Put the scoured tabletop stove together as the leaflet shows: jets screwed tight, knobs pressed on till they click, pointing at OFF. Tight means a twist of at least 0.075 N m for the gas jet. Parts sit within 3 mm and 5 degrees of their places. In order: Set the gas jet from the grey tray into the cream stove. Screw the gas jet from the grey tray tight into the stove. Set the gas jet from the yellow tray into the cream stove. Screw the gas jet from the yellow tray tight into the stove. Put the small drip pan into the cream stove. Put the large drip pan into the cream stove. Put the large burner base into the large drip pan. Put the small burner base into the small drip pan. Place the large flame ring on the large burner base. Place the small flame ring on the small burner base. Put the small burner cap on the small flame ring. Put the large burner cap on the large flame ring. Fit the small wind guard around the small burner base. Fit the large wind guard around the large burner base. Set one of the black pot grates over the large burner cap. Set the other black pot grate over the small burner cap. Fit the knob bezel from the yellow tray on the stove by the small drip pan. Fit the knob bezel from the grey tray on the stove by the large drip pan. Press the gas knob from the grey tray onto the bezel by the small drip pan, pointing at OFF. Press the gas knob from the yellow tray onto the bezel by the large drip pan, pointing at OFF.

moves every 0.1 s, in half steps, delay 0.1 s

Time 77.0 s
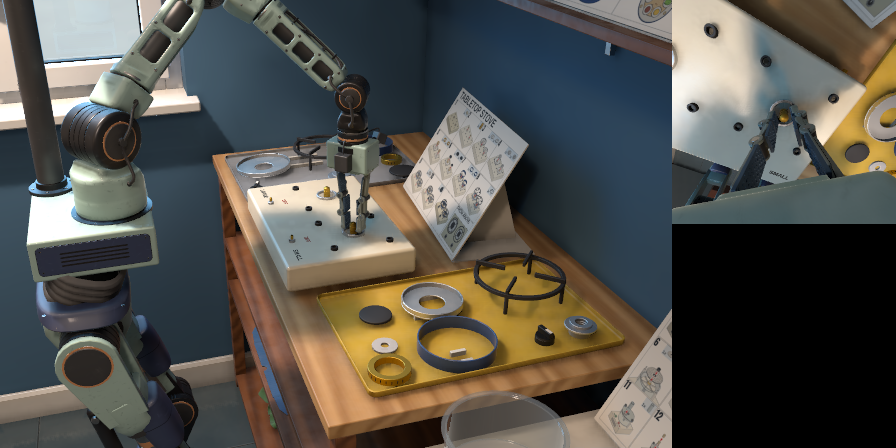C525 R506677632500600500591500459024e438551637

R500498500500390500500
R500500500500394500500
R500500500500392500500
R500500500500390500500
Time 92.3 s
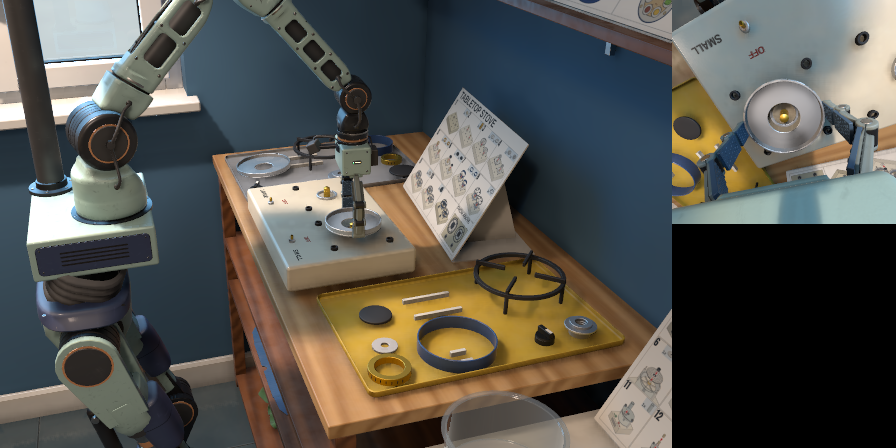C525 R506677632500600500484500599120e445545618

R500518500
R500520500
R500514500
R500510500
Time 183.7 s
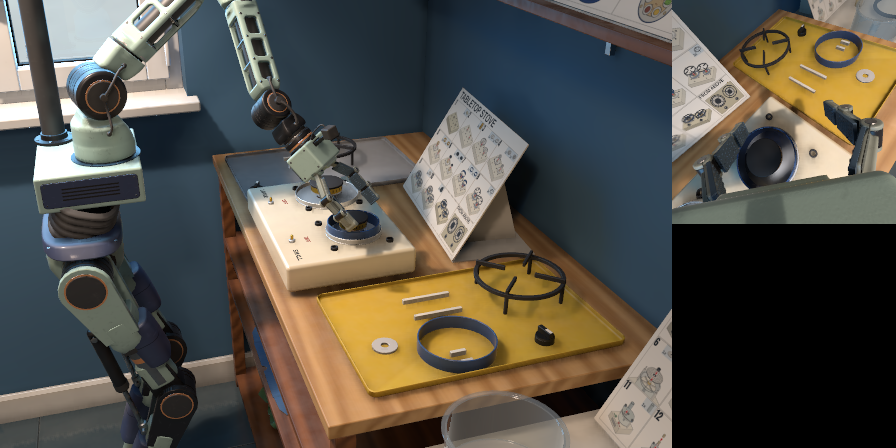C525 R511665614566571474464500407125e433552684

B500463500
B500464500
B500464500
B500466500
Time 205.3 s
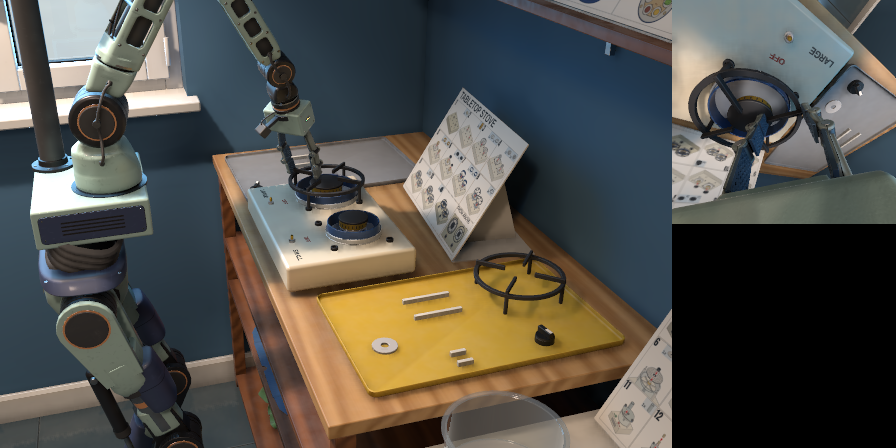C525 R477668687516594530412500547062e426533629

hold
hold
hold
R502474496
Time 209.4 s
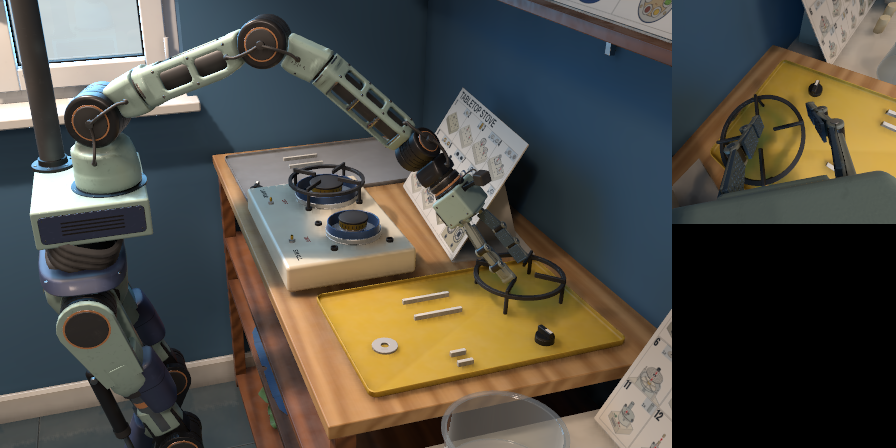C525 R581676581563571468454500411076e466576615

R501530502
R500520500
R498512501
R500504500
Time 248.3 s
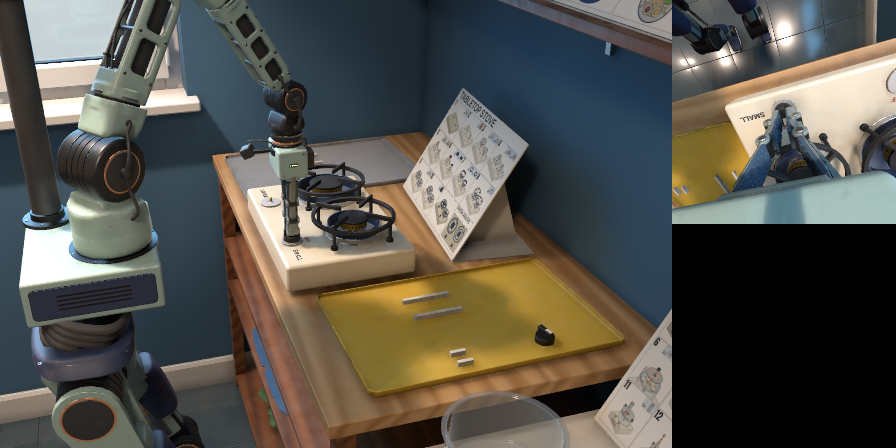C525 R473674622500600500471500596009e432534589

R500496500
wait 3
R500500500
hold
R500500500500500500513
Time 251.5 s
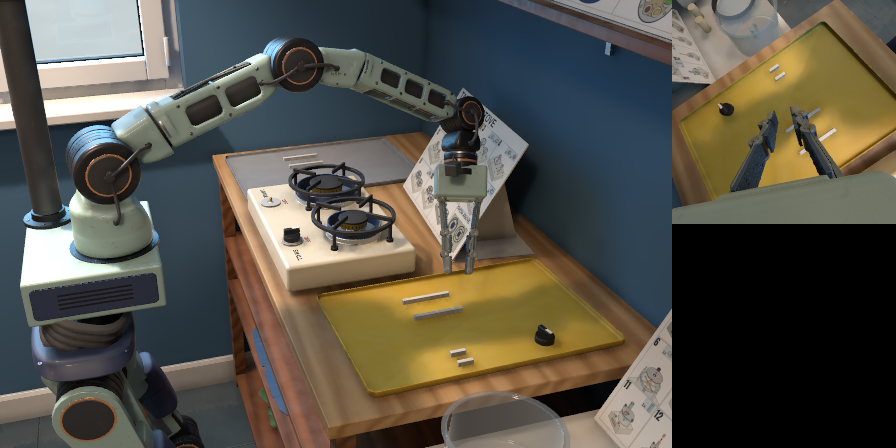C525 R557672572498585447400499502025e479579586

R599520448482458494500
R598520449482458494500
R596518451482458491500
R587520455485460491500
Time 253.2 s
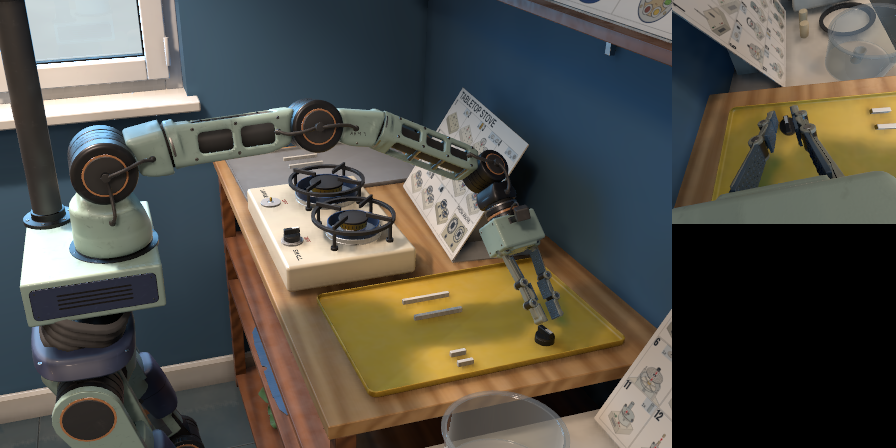C525 R592686553533571437412500453025e488606581

R500520500
R501512502
R500506500
hold
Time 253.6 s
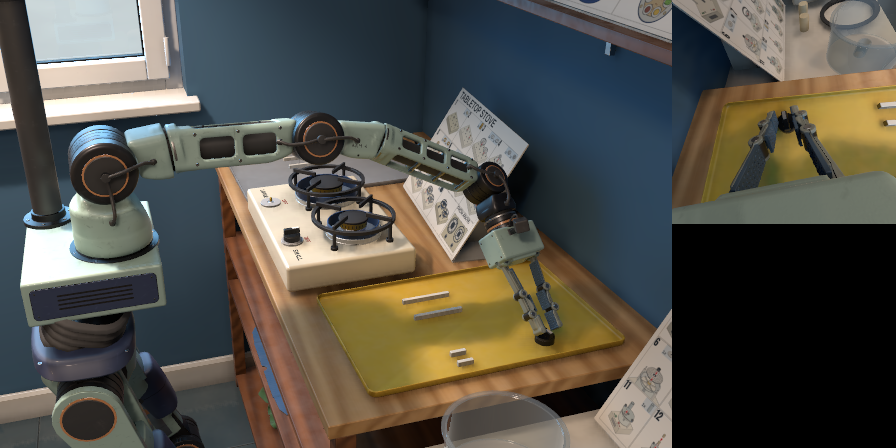C525 R592690553533570437412500453025e488611580

hold
hold
hold
R500500500501502502475
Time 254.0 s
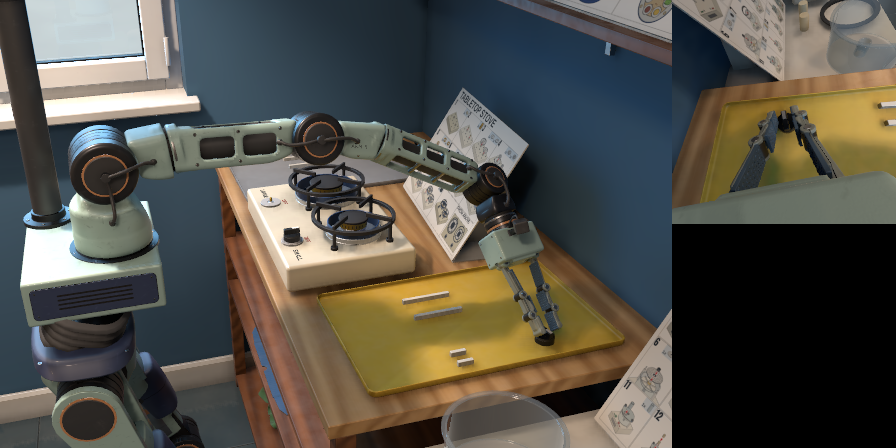C525 R592691553533570437412500453025e488611580

hold
R500500500500500500500
hold
hold
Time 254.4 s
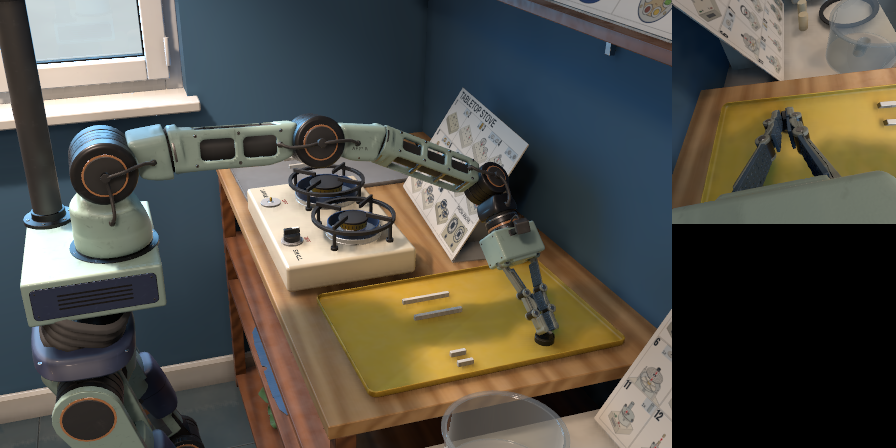C525 R592691553533571437411500454009e488612580

hold
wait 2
R492480509500498500500
R478458520500494500500
R457452539500488500500
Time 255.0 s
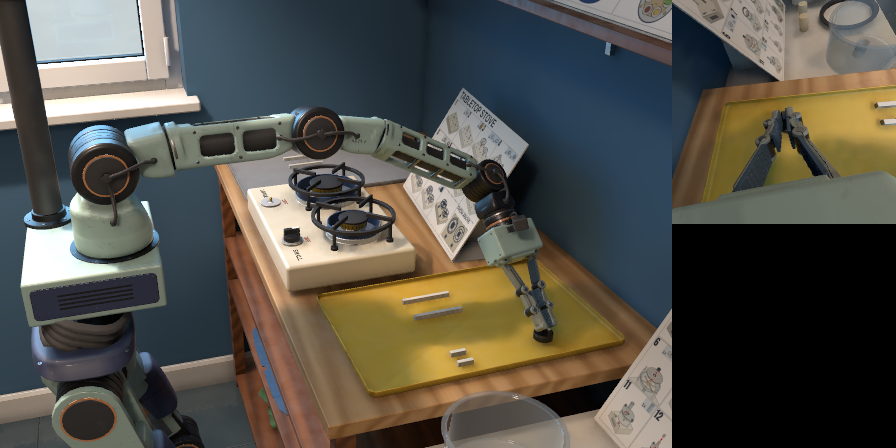C525 R591688555534571438412500452009e488608581

R441462555500484500500
R431466564500482500500
R425466566500480503500
R422466568500480503500
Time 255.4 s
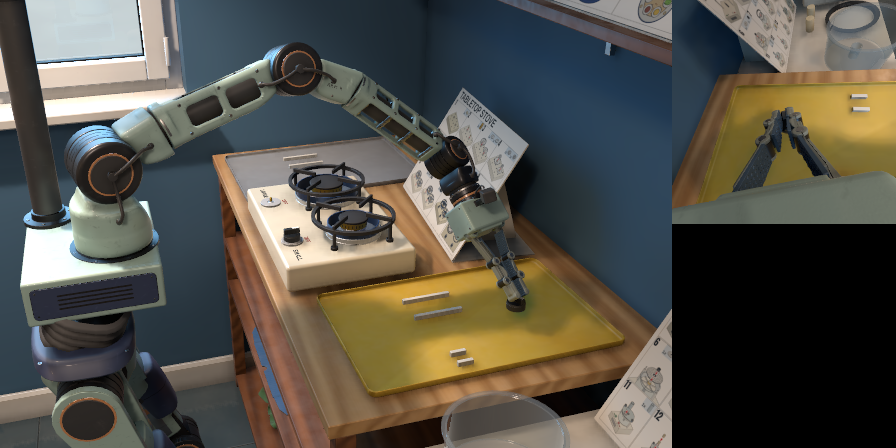C525 R578679567543570443419501441009e479583592

R425466566500482503500
R426468567500480503500
R426466570498480501500
R426466567498480501500
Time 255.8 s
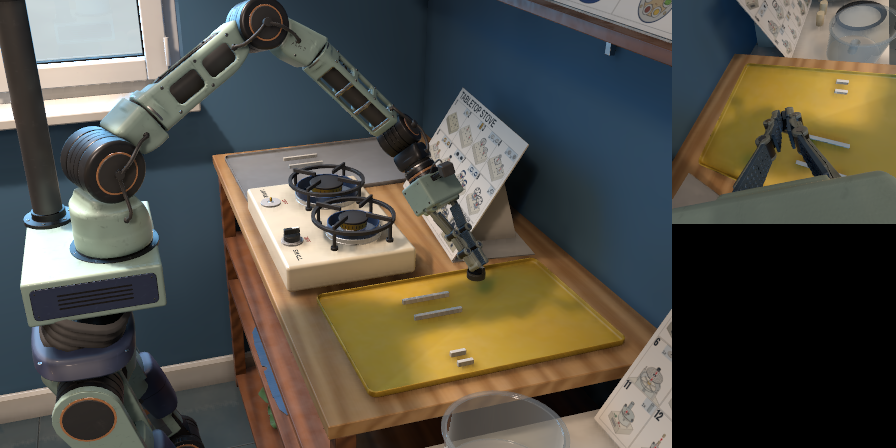C525 R561671582551571451430501428009e464565600

R427466569498480501500e428450522
R427466566500480500500e429454516
R426466570500480500500e429454508
R424468569498480501500e433458503
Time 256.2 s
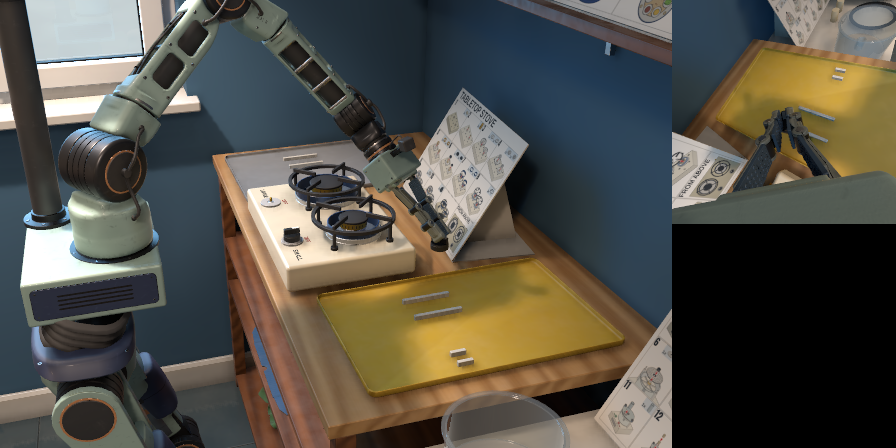C525 R545664597558571460443501418009e447554605

R426470570498480501500e438462499
R424476571498480501500e441466496
R423480570501480502500e445470495
R422486573501478502500
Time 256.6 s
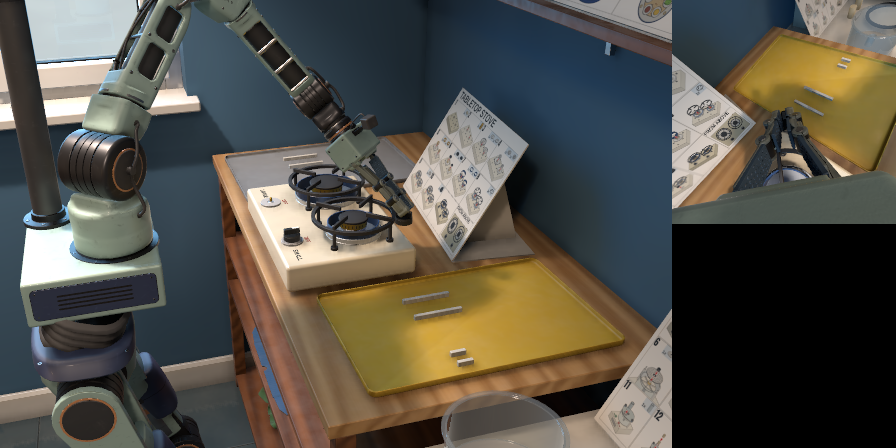C525 R528658613564571469457500410009e433545605

R422490573498478501500
R421496571498478501500
R421500574500478500500
R424500571500478500500
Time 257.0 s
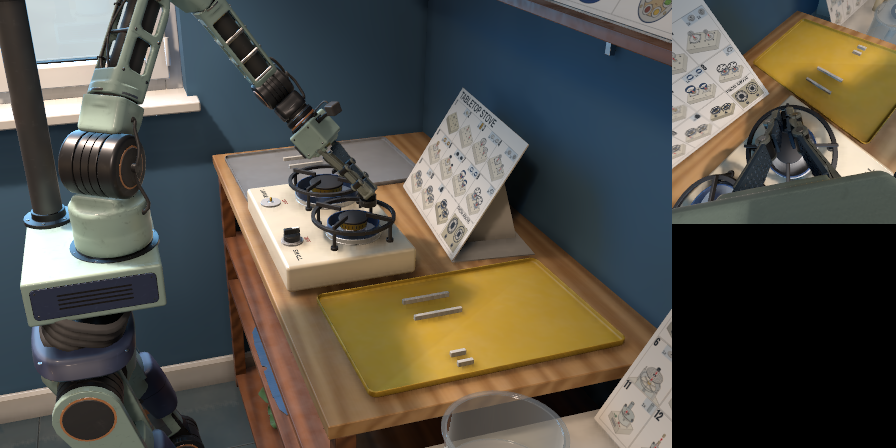C525 R511656629568571481473500404009e421540604

R422500573500478500500
R421500574500478500500
R421502574500476500500
R422502573501476502500
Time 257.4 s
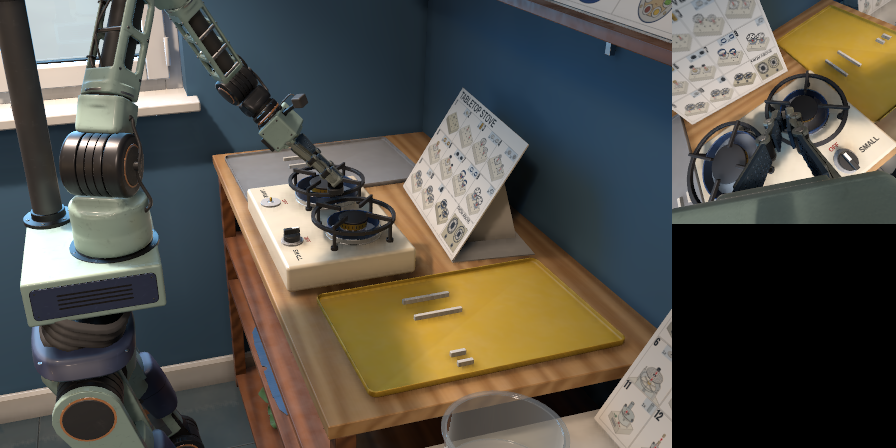C525 R494656645571570493490500401009e413539605

R421500571501478502500
R418500574500478500500
R419504575500480500500
R422510573500480500500e468514518
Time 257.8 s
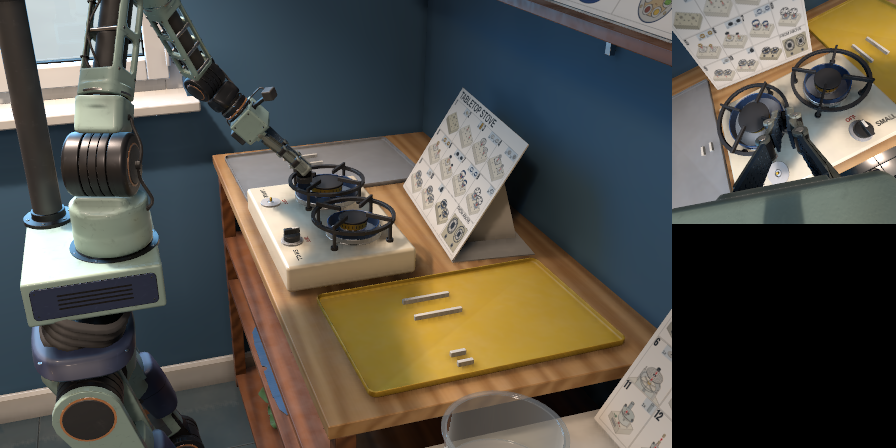C525 R476656661571570505507500400009e406539605

R424520571500478500500e468518521
R426528567500476500500e470522524
R434534561501480502500e473524527
R450534546501484502500
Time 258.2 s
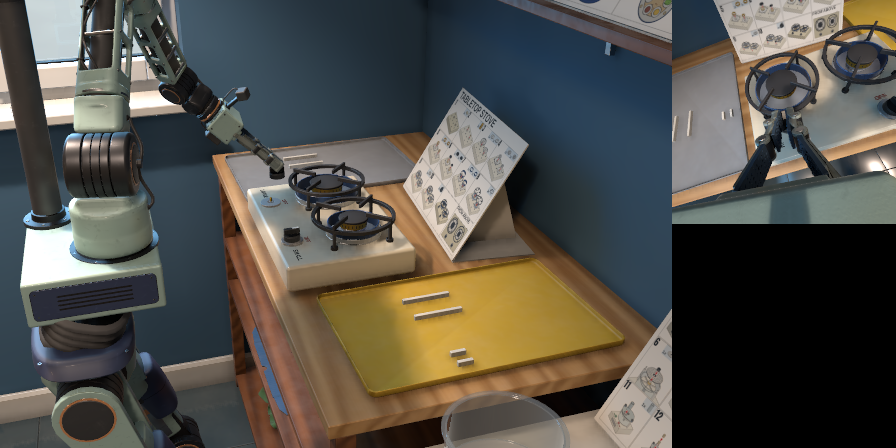C525 R460661677569571516523500403009e400543610

R468532531500490500500
R484524515
R492516506501498502500
R498506501
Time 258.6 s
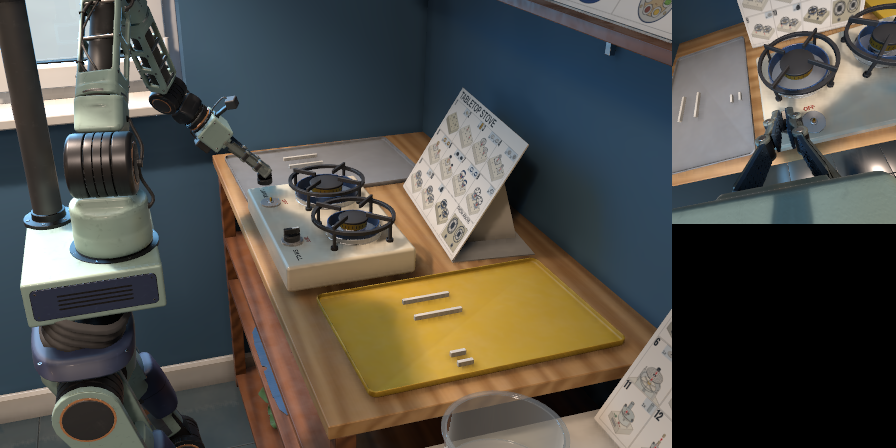C525 R453667683568571520528500404009e396548616

R502502499
hold
hold
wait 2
R506502482
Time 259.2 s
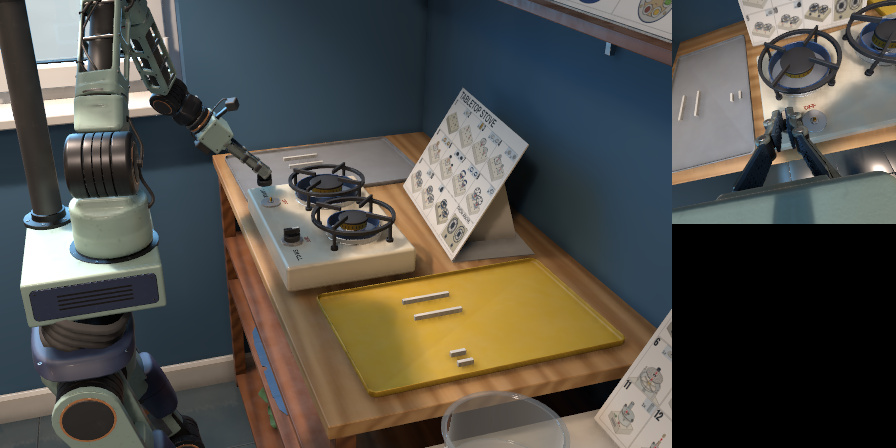C525 R453667683567571521529500404009e396548616

R511504466
R513504456
R514506453
R513506462
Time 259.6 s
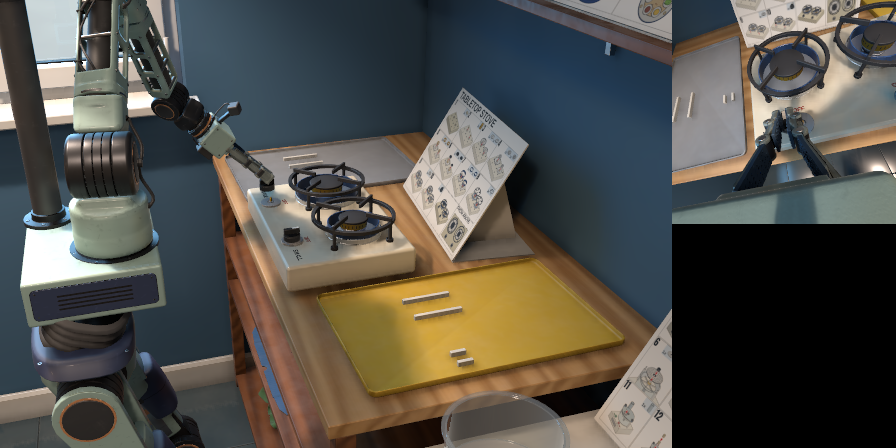C525 R456668675567571521529501404009e396546614

R508504475
R504506486
R502506493
R502508496
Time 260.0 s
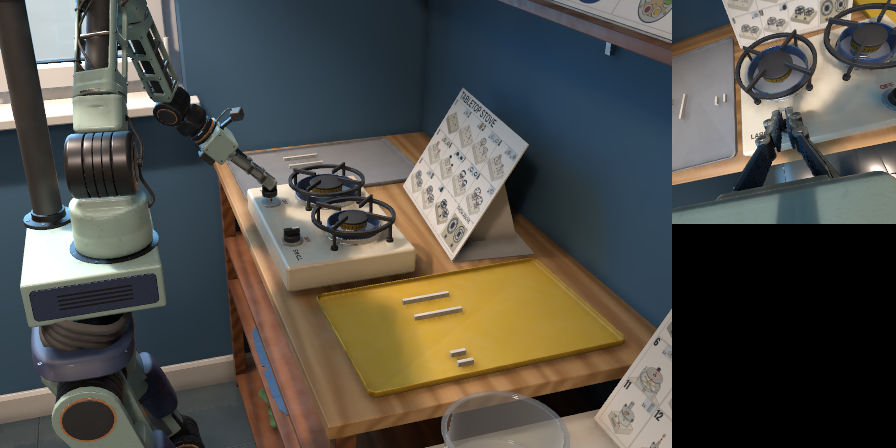C525 R457669670567571521529501404009e396545612

R502510499
R500512500
R498512501
hold
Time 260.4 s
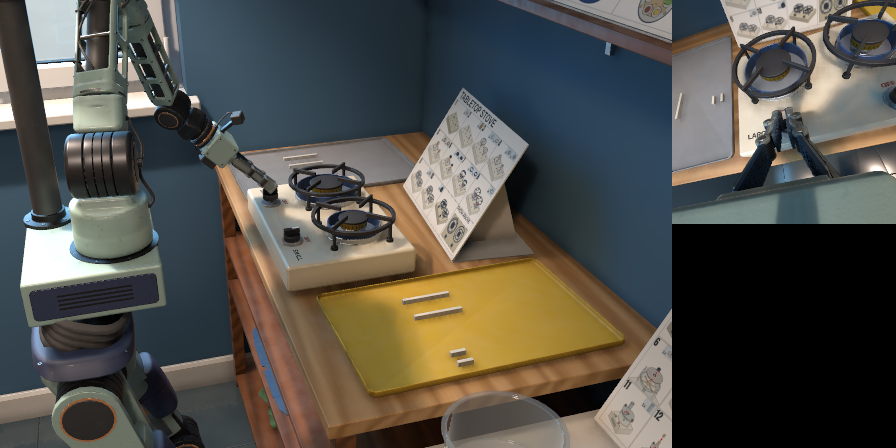C525 R458671670568571521529500404009e395546614

hold
hold
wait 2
R499502498
R499506498
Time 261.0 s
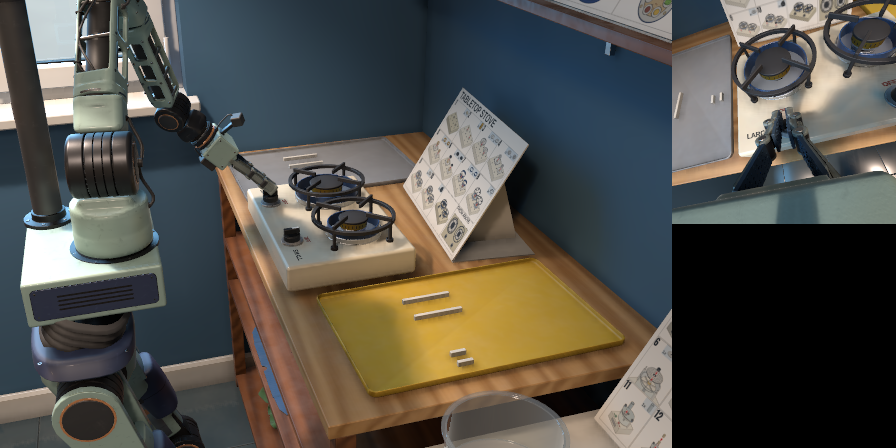C525 R458672670568571521529500404009e395547614

R500510500
R501512502
R503516500498500501500
R504520502
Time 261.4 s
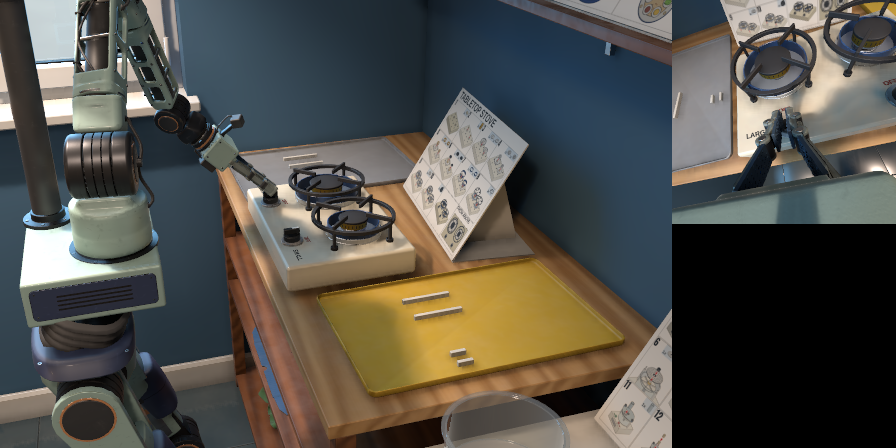C525 R458673670568570521529500404009e395547615

R504520502
hold
hold
R502512499
R499504498
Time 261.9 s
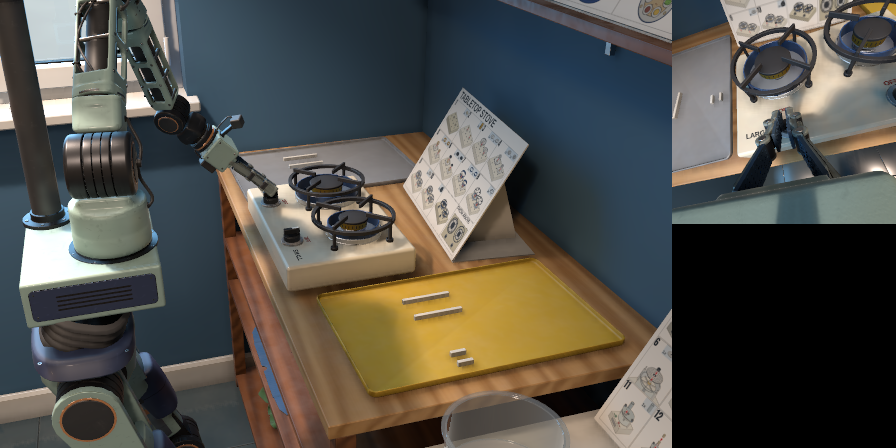C525 R458673670568570521529500404009e395548616

R499500498
R496496498
hold
hold
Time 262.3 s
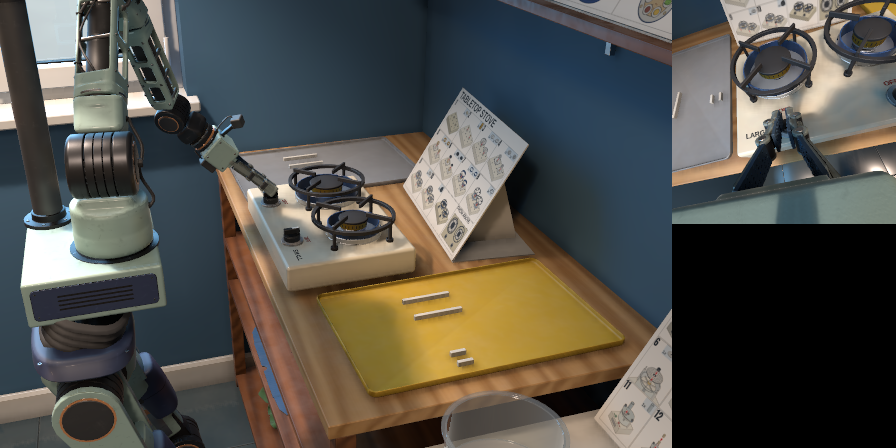C525 R458673670568570520529500404009e395547615

R496498498
R499500498
hold
R499500498500500500513
hold
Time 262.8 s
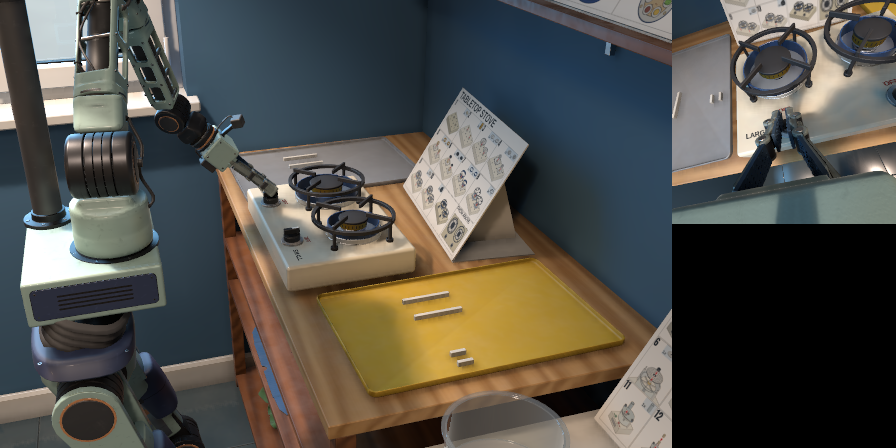C525 R458673670568570520529500404009e395547615

hold
R500500500
hold
hold
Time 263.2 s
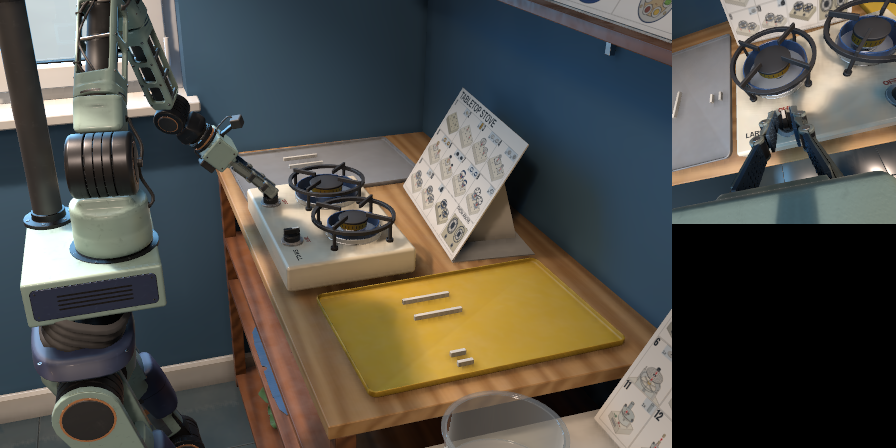C525 R457673670568570521529500404022e395547615

R500472500
R499442498500504503500
R495426497498518510500
R488426494497538518540
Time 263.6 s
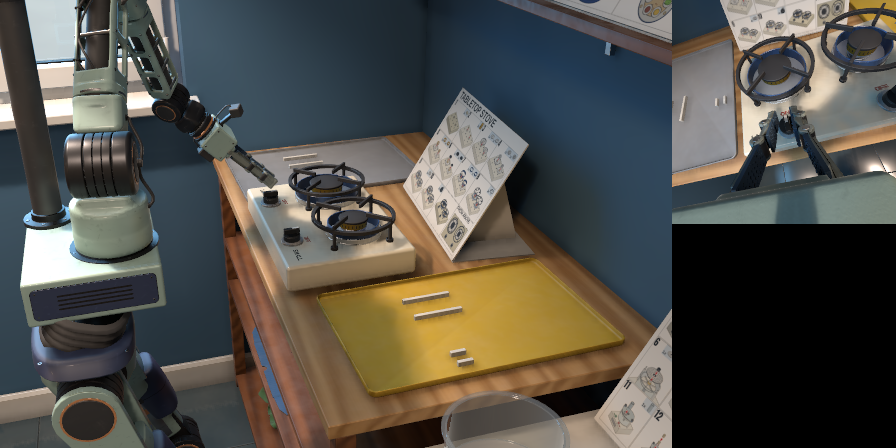C525 R457665669567571519526500403022e396543611

R482436494498558530540
R477446490500574538540
R474450490504580540540
R470450491510580541538
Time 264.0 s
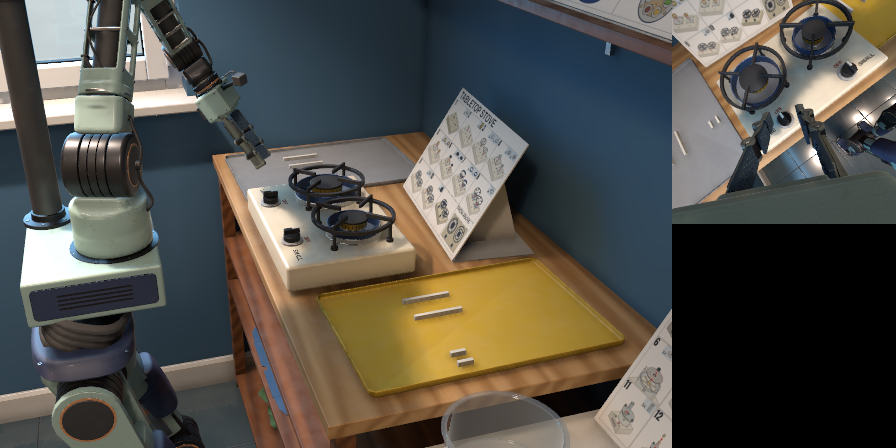C525 R453651668551586491480501402049e405538605

R470450491517580537500
R471450493523580535500
R472450494527578530500
R475450494529576526500e505472452
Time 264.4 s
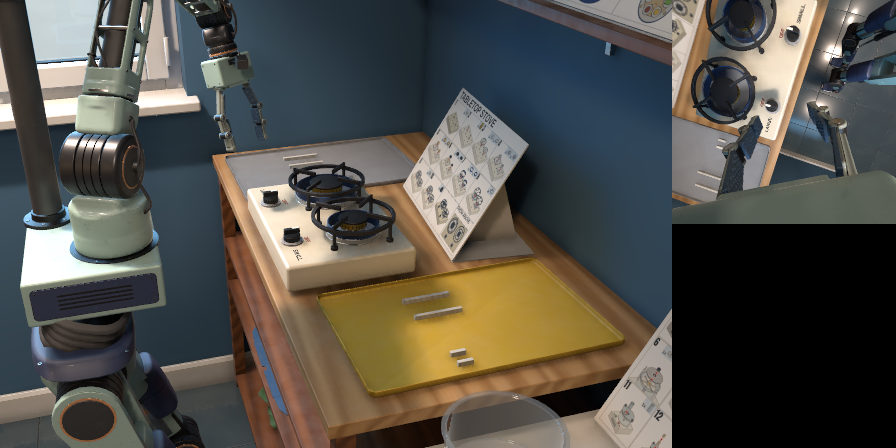C525 R446640666517597484428501430080e413536601

R481462495525562518500
R485470497520546512500
R490482498512530508500
R494488499507518505500
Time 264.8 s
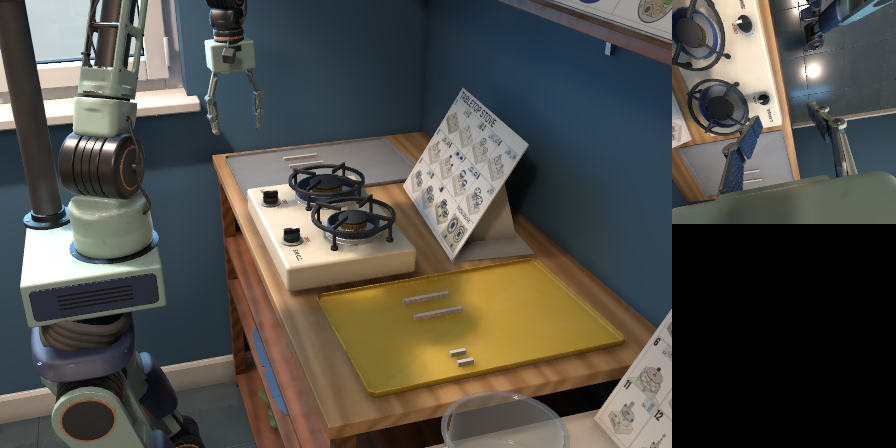C525 R442632665501600498406500466080e413531591

hold
hold
hold
hold
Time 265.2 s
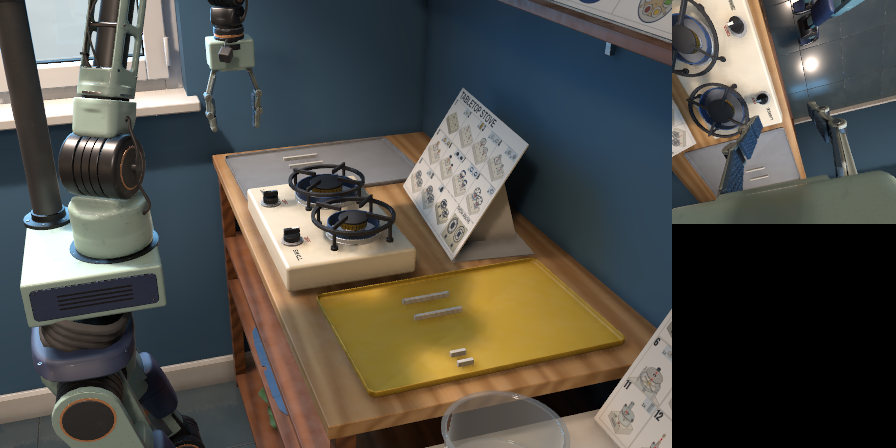C525 R442631665500600500404500471080e413530589

hold
hold
hold
hold
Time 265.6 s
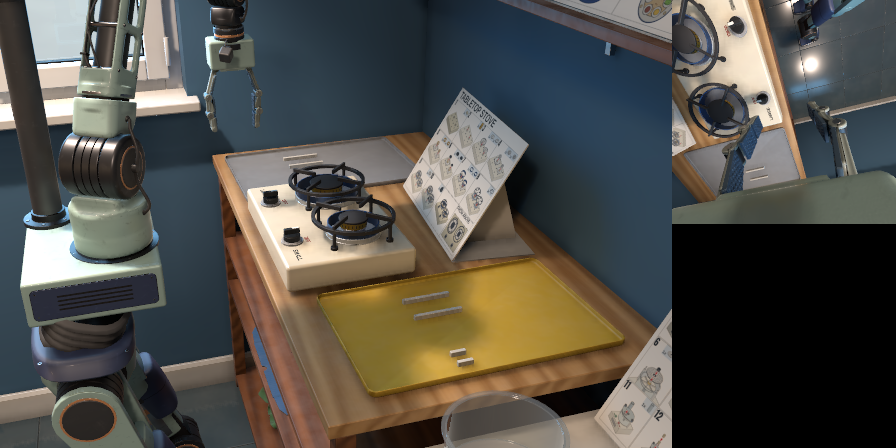C525 R442631665500600500404500471080e413530589

hold
hold
hold
hold
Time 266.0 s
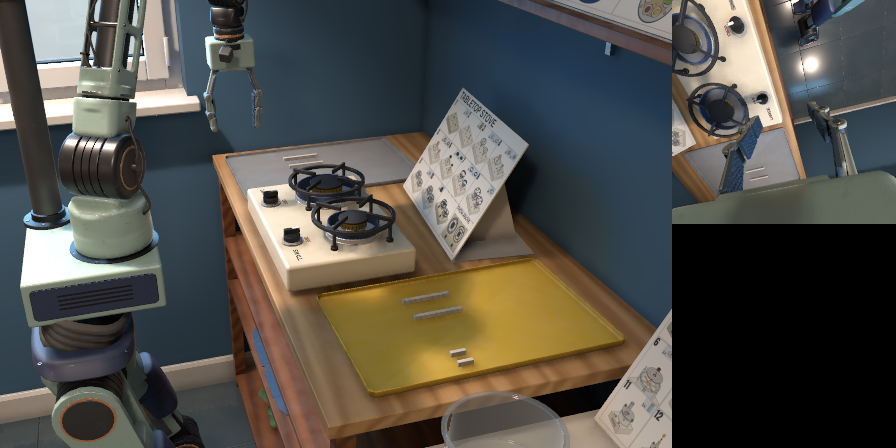C525 R442631665500600500404500471080e413530589

done
